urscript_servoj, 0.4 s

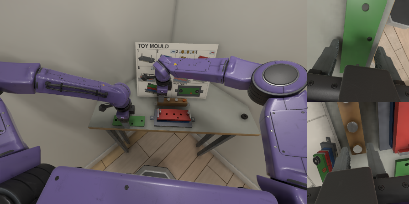R joints 106 9 63 80 88 82 -54, 519 7 885, 0 0 -100, -100 -6 0, 34. L joints 122 44 43 127 -65 -68 4, 386 168 851, 0 0 -100, -100 -7 0, 69. Torso joints 718. Base. Camera 121 8 1422, 56 6 -83, 11 -99 0
servoj([1.8522, 0.1538, 1.0916, 1.3966, 1.5343, 1.4335, -0.9359]) # right
rq_move(163) # right
servoj([2.1322, 0.7609, 0.7480, 2.2165, -1.1398, -1.1896, 0.0784]) # left
rq_move(67) # left
set_torso([0.718])
set_base([0.000, 0.000, 0.0000])

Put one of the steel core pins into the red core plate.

servoj([1.8261, 0.1466, 1.0827, 1.3853, 1.5248, 1.4111, -0.9269]) # right
set_base([0.000, 0.000, 0.0001])
